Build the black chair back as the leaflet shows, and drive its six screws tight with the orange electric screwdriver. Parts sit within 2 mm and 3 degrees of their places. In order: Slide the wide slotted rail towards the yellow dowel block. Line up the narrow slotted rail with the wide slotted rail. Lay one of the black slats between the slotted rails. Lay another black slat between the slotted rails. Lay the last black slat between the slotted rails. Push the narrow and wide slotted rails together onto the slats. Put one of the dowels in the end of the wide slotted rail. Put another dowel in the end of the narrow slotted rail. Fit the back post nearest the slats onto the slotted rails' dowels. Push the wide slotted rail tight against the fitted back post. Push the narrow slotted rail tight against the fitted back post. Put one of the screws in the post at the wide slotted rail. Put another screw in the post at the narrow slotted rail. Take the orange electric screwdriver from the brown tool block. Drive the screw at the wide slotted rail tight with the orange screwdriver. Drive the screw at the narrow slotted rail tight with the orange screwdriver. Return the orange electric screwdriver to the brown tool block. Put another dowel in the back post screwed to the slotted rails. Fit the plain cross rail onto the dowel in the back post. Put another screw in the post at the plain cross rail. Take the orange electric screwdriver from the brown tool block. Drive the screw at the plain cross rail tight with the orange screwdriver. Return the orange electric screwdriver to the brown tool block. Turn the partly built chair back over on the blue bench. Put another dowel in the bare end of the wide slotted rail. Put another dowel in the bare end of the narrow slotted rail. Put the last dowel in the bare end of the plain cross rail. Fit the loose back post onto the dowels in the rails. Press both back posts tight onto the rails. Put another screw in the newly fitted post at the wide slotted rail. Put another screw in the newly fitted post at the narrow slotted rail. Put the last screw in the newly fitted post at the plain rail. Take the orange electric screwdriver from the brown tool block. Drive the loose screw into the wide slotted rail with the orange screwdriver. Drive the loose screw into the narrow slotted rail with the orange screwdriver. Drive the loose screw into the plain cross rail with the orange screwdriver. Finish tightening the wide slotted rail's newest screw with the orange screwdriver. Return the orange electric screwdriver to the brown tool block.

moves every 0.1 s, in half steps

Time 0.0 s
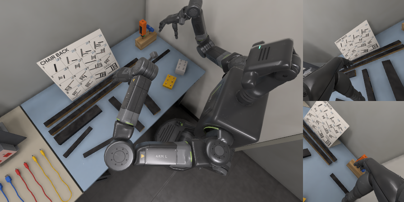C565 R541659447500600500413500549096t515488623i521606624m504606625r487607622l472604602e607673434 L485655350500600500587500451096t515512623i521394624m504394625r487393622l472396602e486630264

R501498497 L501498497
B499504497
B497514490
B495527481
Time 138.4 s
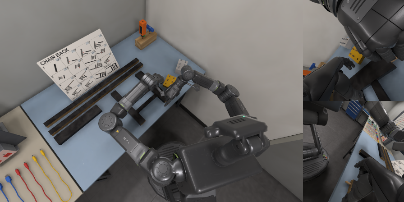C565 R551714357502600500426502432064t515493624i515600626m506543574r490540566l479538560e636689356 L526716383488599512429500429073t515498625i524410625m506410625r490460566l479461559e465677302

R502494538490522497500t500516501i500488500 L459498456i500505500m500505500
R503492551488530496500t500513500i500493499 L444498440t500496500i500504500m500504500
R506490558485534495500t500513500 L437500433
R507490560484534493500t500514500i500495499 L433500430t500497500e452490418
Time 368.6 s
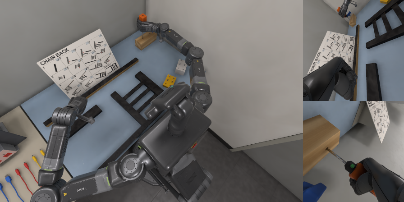C565 R495685505458510590410511457000t516541619i521557622m504545620r488549619l471561609e582669410 L420694328475597505480500402000t521456580i518452625m506457575r490460566l477461560e418670229

R501506497
R501508497
R500508496
R501508497
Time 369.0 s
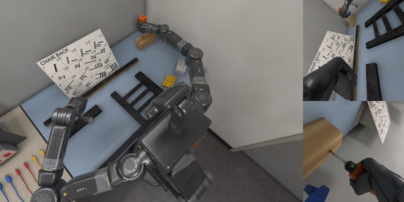C565 R495688505458510590410511457000t516541619i521557622m504545620r488549619l471562610e582671410 L420694328475597505480500402000t521456580i518452625m506457575r490460566l477461560e418670229

R501506497
R501508497
R500508496m500499499r500500501l500496499
R501508497
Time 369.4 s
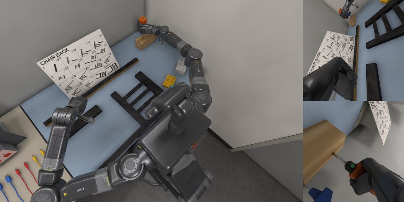C565 R495690505458510590410511457000t516542619i521557622m504545620r488550620l471561609e582673410 L420694328475597505480500402000t521456580i518452625m506457575r490460566l477461560e418670229

R501506497
R501506497r500502500l500498500
R501506497
R501508497r500500499l499498500
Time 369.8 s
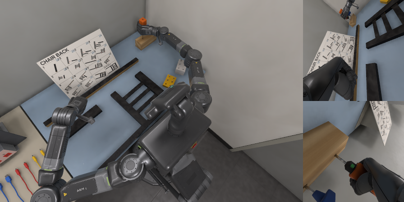C565 R495693505458510590410511457000t516542619i521557622m504545620r488552621l472562609e581674410 L420694328475597505480500402000t521456580i518452625m506457575r490460566l477461560e418670229

R500508496m500499500r501495498
R500508496r501496499
R501508497
R499508498r500501501l500496500
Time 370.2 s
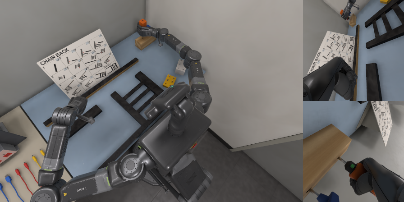C565 R495695505458510590410511457000t516542619i521557622m504545620r488549620l471562609e581676410 L420694328475597505480500402000t521456580i518452625m506457575r490460566l477461560e418670229

hold
R500498496
hold
hold
R499496498500500500500t500526487i499484494l501496499
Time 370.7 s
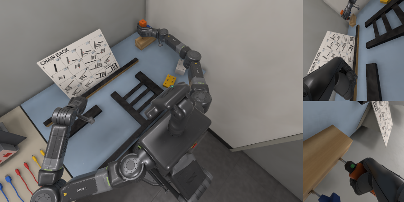C565 R495696505458510590410511457000t516542619i521557622m504545620r488551621l471562610e581676410 L420694328475597505480500402000t521456580i518452625m506457575r490460566l477461560e418670229

Rt500511496i500493498m500499500l500498500
Rt500499500i500501500m500501500r500501500l500501500
Rt500499500l500502500
Rt499499500i500501500m500502500r500502500l500502500
